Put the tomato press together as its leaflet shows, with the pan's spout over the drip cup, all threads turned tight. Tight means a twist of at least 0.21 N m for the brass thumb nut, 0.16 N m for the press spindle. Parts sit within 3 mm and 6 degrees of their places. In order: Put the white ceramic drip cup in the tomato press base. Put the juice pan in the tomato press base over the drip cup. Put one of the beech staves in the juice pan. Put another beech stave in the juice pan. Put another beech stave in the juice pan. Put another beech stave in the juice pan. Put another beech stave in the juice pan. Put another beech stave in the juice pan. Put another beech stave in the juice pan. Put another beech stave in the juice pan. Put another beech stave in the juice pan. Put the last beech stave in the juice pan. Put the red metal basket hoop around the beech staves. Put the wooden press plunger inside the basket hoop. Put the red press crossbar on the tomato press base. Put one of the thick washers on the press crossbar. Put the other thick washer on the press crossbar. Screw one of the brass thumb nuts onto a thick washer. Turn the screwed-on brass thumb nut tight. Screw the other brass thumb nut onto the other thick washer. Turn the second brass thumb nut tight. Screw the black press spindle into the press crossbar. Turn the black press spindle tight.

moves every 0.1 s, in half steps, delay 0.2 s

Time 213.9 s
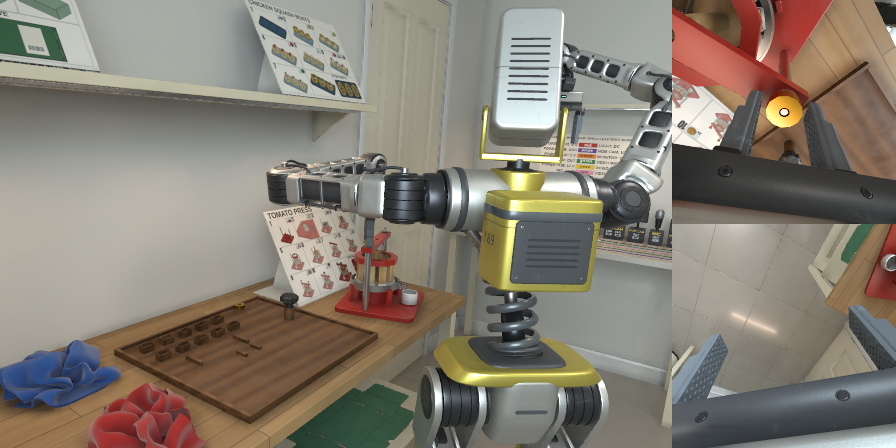C511 R642508577500600500400500492110e682480523 L522582575500600500525500403039e470538527

L500502500500386500500
L500502500500384500500e500496500
L500500500500384500500
L500500500500384500500
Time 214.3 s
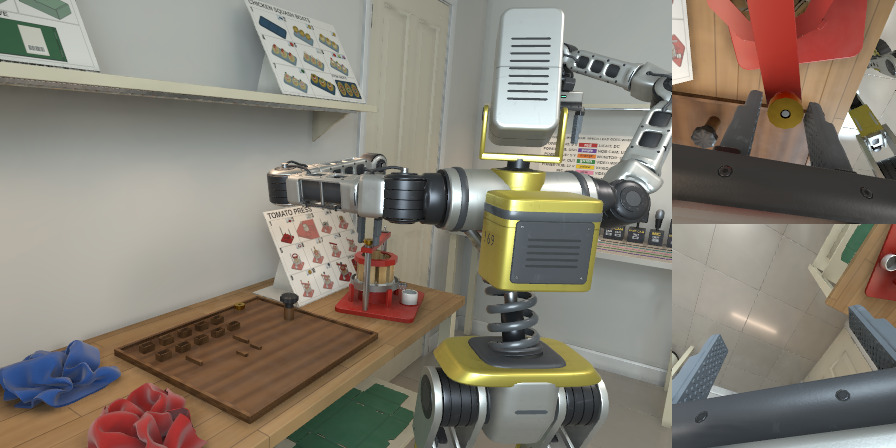C511 R642508577500600500400500492110e682480523 L523582576500600500595500467039e470538527

L500500500500384500500
L500500500502384499500
L500500500502384499500e499496498
L500500500500392500500
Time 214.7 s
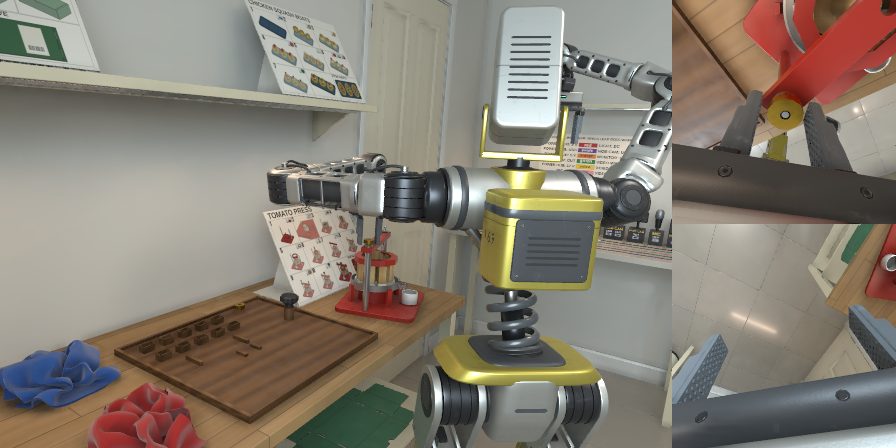C511 R642508577500600500400500492110e682480523 L523582576500600500590500543039e470538527

L500500500500434500500
L500500500500478500478
hold
hold
